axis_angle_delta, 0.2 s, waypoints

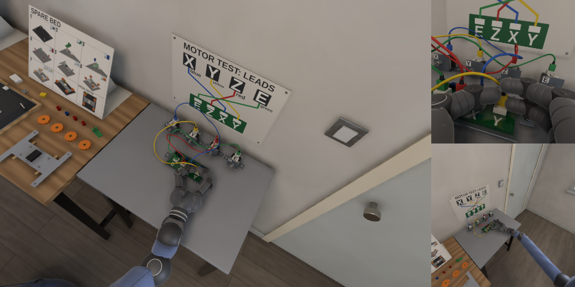R 872 -397 42, 99 13 -7, 14 -99 9, 1, tips 0 -14 158, 15 5 158, -15 13 161. Base. Camera 493 -522 838, 54 12 -83, 43 -89 15

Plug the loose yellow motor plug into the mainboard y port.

position: 0.2 -0.2 -0.3; rotation: -0.30 -0.50 -0.81 0.3; gripper: 1.5; thumb: 0.0 -0.7 0.1; index: 0.0 1.4 0.2; middle: 0.0 0.6 -0.1
base: 0.0 0.0 0.0
